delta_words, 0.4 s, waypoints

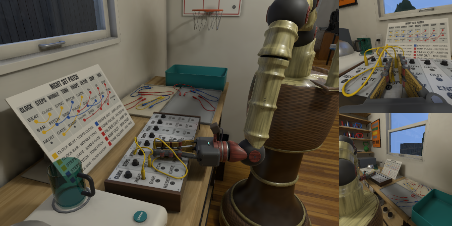R -33 396 586, -100 0 4, 4 -2 100, 12. Base. Camera 1318, 0 42 91, 100 0 0

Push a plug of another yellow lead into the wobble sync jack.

R right 3 up 1 tipaway 0 open 11
